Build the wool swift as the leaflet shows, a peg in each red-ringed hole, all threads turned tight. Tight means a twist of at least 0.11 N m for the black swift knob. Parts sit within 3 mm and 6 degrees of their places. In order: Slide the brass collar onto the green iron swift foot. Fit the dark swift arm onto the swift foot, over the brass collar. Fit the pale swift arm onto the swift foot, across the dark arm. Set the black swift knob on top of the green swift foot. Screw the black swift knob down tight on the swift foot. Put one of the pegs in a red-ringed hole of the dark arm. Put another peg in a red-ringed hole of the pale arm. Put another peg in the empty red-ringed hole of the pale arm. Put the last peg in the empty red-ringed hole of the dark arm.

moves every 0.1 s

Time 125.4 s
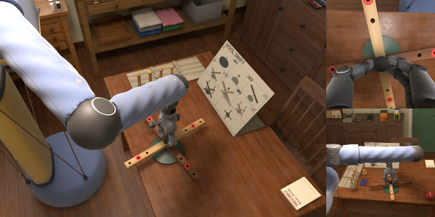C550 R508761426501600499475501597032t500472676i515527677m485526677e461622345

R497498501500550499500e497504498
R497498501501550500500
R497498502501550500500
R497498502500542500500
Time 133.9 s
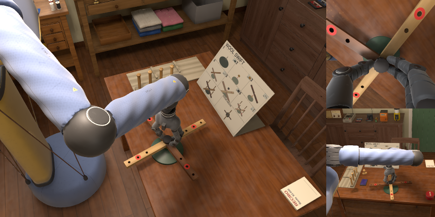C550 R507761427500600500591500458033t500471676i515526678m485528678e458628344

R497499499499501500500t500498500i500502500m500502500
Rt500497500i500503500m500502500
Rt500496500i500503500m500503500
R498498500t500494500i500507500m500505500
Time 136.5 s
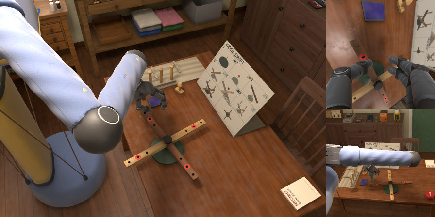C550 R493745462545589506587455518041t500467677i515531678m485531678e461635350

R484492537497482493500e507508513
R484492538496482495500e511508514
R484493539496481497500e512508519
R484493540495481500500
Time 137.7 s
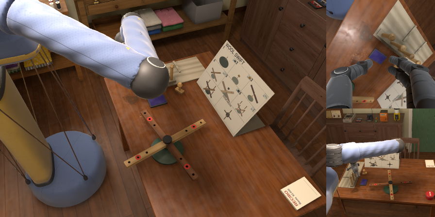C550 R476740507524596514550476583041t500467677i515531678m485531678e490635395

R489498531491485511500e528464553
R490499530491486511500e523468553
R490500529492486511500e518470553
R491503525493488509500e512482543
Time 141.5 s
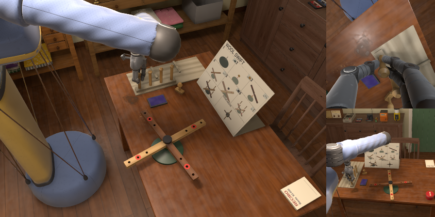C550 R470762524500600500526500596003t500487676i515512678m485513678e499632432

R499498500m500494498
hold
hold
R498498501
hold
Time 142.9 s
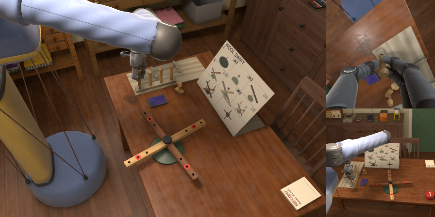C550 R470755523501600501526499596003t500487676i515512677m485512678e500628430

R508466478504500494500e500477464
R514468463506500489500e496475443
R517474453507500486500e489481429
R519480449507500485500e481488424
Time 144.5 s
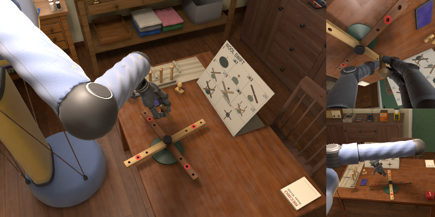C550 R505736443547588504522485596003t500487676i515512677m485512678e460608341

R523500448496501509500e475487478
R524501447497501511500e478489481
R524500447499501513500e481489485
R524501448500501515500
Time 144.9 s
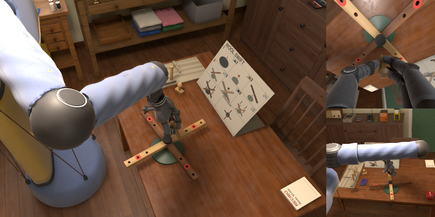C550 R515737421532595500524492597003t500487676i515512677m485512678e451603333

R524503449501500516500
R523504449502500517500
R520504456502500515500
R516504466502500512500
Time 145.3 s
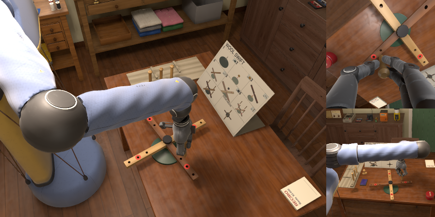C550 R524740400509600503525495597003t500487676i515512677m485512678e449601331

R510504478502500508500e509500507
R505503488501501504500e508498506
R501501495e505499504
R500500499499500500500e505503504
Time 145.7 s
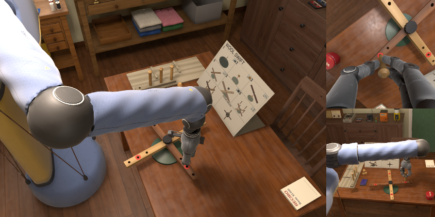C550 R528742393501600505526494596003t500487676i515512677m485512678e451601333

hold
hold
hold
hold
hold
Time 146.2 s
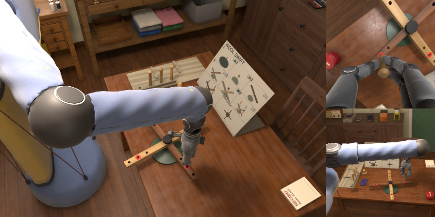C550 R528742393501600505526495596003t500487676i515512677m485512678e452601334

R499500500
R499502500500500499500
R499504500500500498500
R499504501500500497500
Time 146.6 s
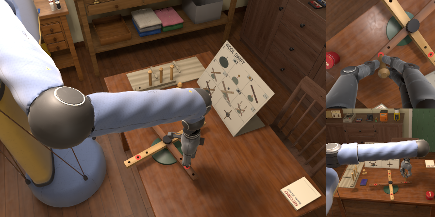C550 R528744393503600505526495596003t500487676i515512677m485512678e452602333

R499504501
R499504501
R499504500
R498504500
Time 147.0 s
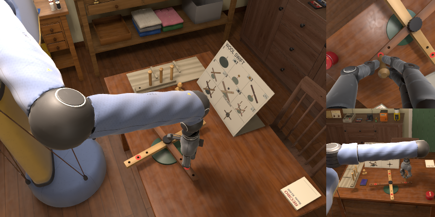C550 R528746393504600505526494596003t500487676i515512677m485512678e452602334

R498504501
R499498500
R499497500
hold
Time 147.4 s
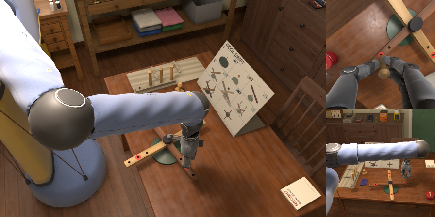C550 R528746393504600505526494596002t500487676i515512677m485512678e451603333

hold
hold
hold
R498493501
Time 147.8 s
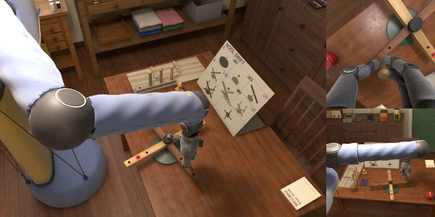C550 R528746393504600505526494596002t500487676i515512677m485512678e451603333

R498488501499500500500
R499488501
R499492501
R499495501
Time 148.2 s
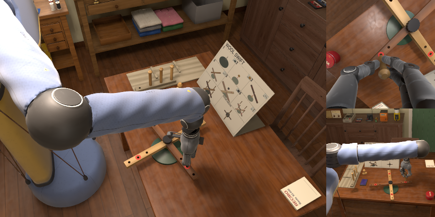C550 R528743393504600504526495596002t500487676i515512677m485512678e451602333

hold
hold
R498498500
hold
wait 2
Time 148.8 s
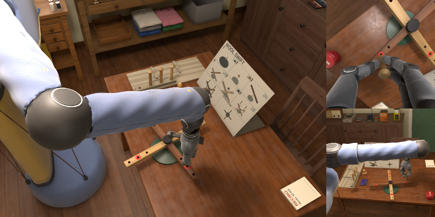C550 R528742393504600504526495596002t500487676i515512677m485512678e451602333

R499500501500500501500
R499502501
R499504501501500501500
R498504500
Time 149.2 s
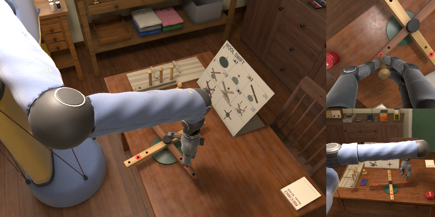C550 R528744393502600505526495596002t500487676i515512677m485512678e451602333

R498504500
R498503501
R499503501
R499504501
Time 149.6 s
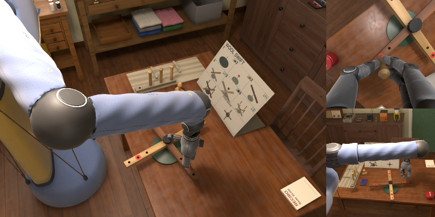C550 R528746393502600505526495596002t500487676i515512677m485512678e452603334

R499505501
R498504501
R498503500
R498501500
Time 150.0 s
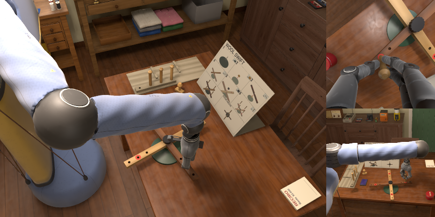C550 R528749393502600505526495596002t500487676i515512677m485512678e453604334

hold
hold
Ri500496499m500495498
Rt500501499i500500499m500499499
Rt500495501i500506501m500505500
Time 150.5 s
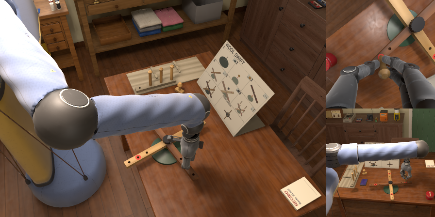C550 R528749393503600505526495596003t500486676i515512677m485513678e453604334

Rt500491501i500509501m500508500
Rt500491501i500508501m500508500
hold
Rt500498500m500502500
hold
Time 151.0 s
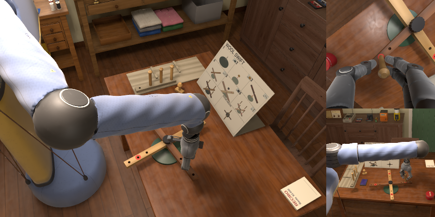C550 R528749393503600505526495596021t500477677i515521678m485521678e453604334

Rt500501500
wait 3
R499489501t500494500i500506500m500506500
R499478501t500489500i500511500m500511500
R499466501
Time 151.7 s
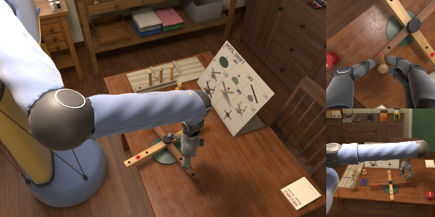C550 R528743393503600505526494596034t500471677i515528678m485527678e451603333

R499458502i500506500e492487493
R498451504e490485492
R496448509499500498500e490486492
R493450520498500495500
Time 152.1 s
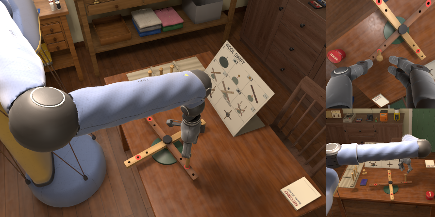C550 R527724395506600505526494596041t500467677i515531678m485532678e446597329

R489455531497500491500
R485466543497500488500
R483476550497500486500
R481486554498500485500
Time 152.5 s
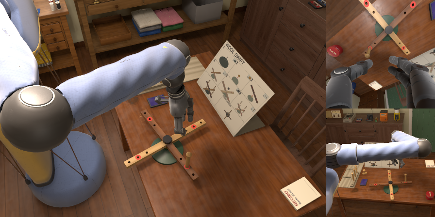C550 R522711413524597500525494597042t500467677i515531678m485532678e444595328

R480492556499500485500e515501509
R480498556501499486500e518502513
R480502556502499488500
R480505554503499490500
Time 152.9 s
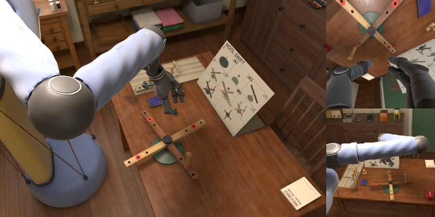C550 R514711436542591501523488597042t500467677i515531678m485532678e453596334

R481507554504499492500
R481509554505499494500e528510526
R481510554505499496500e530510531
R481511554505499499500e530512532
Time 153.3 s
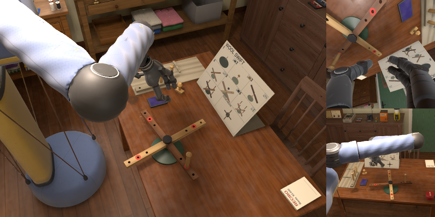C550 R507715458549587507521480596042t500467677i515531678m485532678e467600348

R481513553505499501500e530512534
R482514552505498503500e527511537
R483514552504498505500
R483514553503499508500
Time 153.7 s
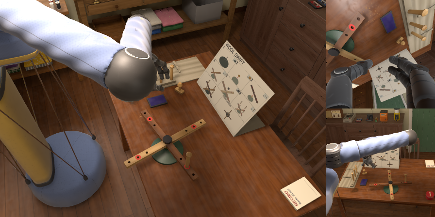C550 R500721480544589513520476595042t500467677i515531678m485532678e482605366

R483515553502499510500
R483517552500499512500e526508550
R484517552499499513500e524507554
R484518552498500513500e522509557
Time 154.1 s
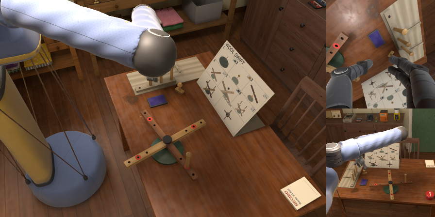C550 R494729502528595513523480595042t500467677i515531678m485532678e494608390

R484520551496500514500
R484520550494500515500
R485521548493500514500
R487519541494500512500e509512555
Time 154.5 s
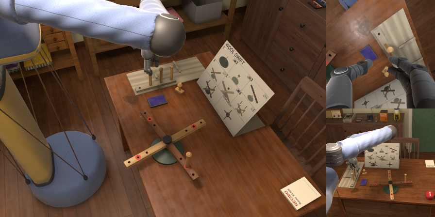C550 R487739522508600505526494596042t500467677i515531678m485532678e501615418

R490516532495500509500e505511544
R493511520497500506500e502508528
R495507511498500503500e500508515
R498503505
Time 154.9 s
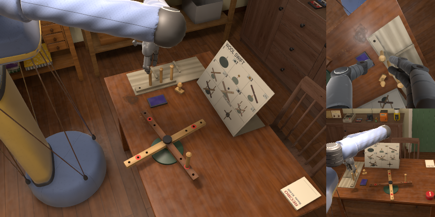C550 R485744530500600500527500596042t500467677i515531678m485532678e502618432

R498502503
hold
hold
hold
R498507501t500505500i500495500m500492500
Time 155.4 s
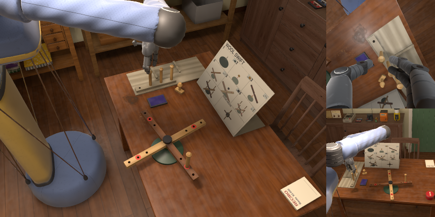C550 R485744530500600500526500596042t500467677i515531678m485532678e502619433

R498517501500499500500m500490500
R498524501t500505500i500495500m500495500
R499525500t500505500i500495500m500495500
R498525500t500505500i500495500e497515502
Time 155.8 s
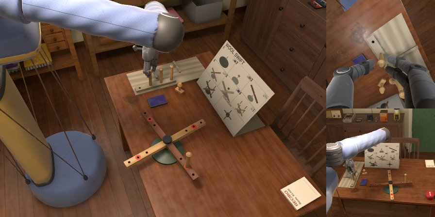C550 R485754530500600500526501597029t500473677i515526678m485524678e501625434

R498522501t500502500i500499500m500499500e497514502
R498516501t500504499i500497499m500496499e498509501
R499509500t500502500i500499500m500499500e498507499
R499505501t500504499i500496499m500497499e499504499
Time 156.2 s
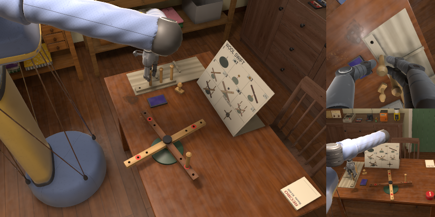C550 R485761530500600500526500597021t500477676i515523678m485521678e500629435

Rt500499500i500499500m500501500
R498500501t500499500
hold
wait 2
R499498500t500504501i500496501m500496501
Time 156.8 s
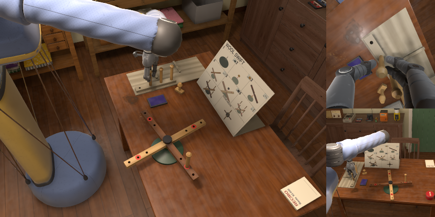C550 R485762530500600500526500597021t500477676i515521678m485521678e500629436

hold
Rt500505500i500496500m500496500
Rt500506500i500494500m500494500
Rt500506500i500494500m500494500
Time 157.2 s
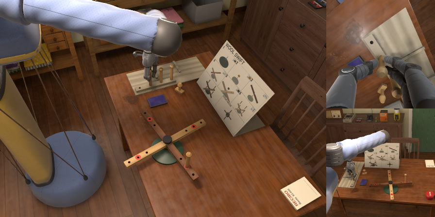C550 R485762530500600500526500597011t500483677i515517678m485517678e500629436

Rt500505500
Rt500501500
Rt500503498i500497498m500497498
Rt500506497i500495498m500495498
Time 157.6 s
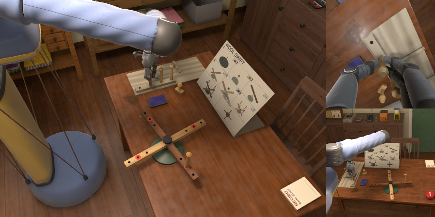C550 R485762530500600500526500597006t500485677i515513679m485513679e500629436

Rt500509496i500494497m500494497
hold
R499498501
hold
hold
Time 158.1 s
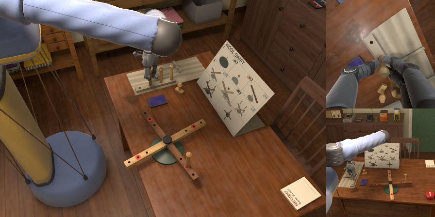C550 R485762530500600500526500597003t500487676i515512678m485512678e500629436

R499498500
hold
hold
R498498501
hold
R499498501
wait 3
R499492500
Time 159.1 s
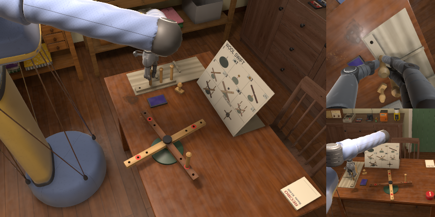C550 R485761530500600500526500597003t500487676i515512678m485512678e500629435

R498484500
R498476497501500498500
R498472490502500496500
R497472474505500492500
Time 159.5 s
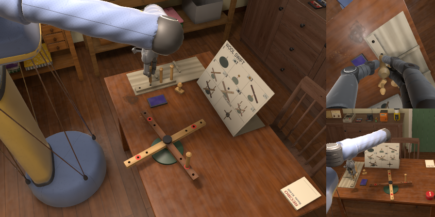C550 R484753528503600502526498597003t500487676i515512678m485512678e501624431

R494474459508500488500e493486438
R493479448509500485500e487489427
R493483445508500484500e481494426
R492488444506500484500e476500427
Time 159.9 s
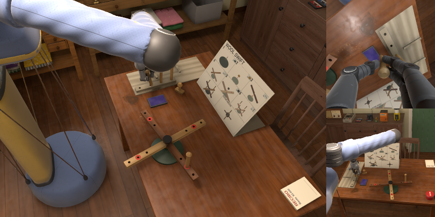C550 R483744509522597513523481595003t500487676i515512678m485512678e497619403

R492491445504501485500e472502430
R493493446502501486500e469502432
R493493445500501488500e465501433
R493494444498501490500e462499435
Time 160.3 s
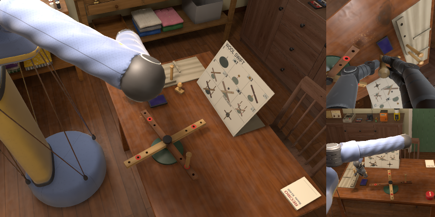C550 R481741485541590517520473594003t500487676i515512678m485512678e485620376

R493495445497501492500e459496438
R493495446495501495500e461492444
R493496445494501498500e460488449
R495496446493501502500e464483453
